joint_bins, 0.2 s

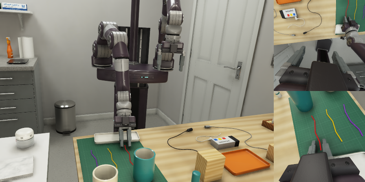R joints -23 46 48 73 22 -27 -9, 543 -27 821, 64 8 -77, 14 -99 1, 22. L joints -4 10 -4 119 0 55 4, 378 168 1138, 0 0 -100, 0 -100 0, 94. Torso joints 756. Base. Camera 1365 -31 1322, -95 5 -29, 3 100 5

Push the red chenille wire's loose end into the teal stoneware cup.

129 127 129 128 124 127 130 1 128 128 128 128 128 128 128 255 128 128 128 128
